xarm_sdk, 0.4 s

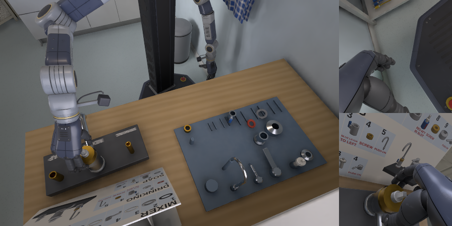R 421 -614 943, -1 0 -100, 78 -62 -1, 60, tips 15 9 125, 24 84 126, 6 84 126, -10 42 65, -22 40 58. L 82 239 436, -49 0 -87, -87 0 49, 96, tips 15 12 123, 21 -106 124, 4 -106 125, -13 -107 122, -28 -104 102. Base. Camera 718 -515 1505, -41 29 -86, 58 82 0
right.set_servo_cartesian([420.5, -613.9, 942.9, -179.5, 0.4, 51.7])
right.set_gripper_position(528)
right.move_thumb(14.9, 9.2, 124.7)
right.move_index(24.1, 83.7, 125.5)
right.move_middle(6.0, 84.0, 125.6)
right.move_ring(-9.7, 41.6, 64.8)
right.move_little(-21.8, 40.0, 58.4)
left.set_servo_cartesian([82.2, 239.3, 435.6, 150.9, 0.1, -90.0])
left.set_gripper_position(850)
left.move_thumb(15.0, 12.0, 123.1)
left.move_index(21.1, -105.7, 124.2)
left.move_middle(4.0, -106.2, 125.3)
left.move_ring(-12.6, -106.9, 121.5)
left.move_little(-28.2, -104.4, 102.2)
base.move(0.0, 0.0, 0.0)

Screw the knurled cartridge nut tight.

right.set_servo_cartesian([420.5, -615.0, 943.6, -179.7, 0.1, 91.2])
right.set_gripper_position(522)
right.move_thumb(14.9, 10.2, 124.7)
right.move_index(24.1, 83.0, 125.5)
right.move_middle(6.0, 83.7, 125.6)
right.move_ring(-9.7, 40.6, 65.1)
right.move_little(-21.4, 38.9, 59.7)
left.set_servo_cartesian([82.1, 239.4, 435.5, 150.8, 0.0, -90.0])
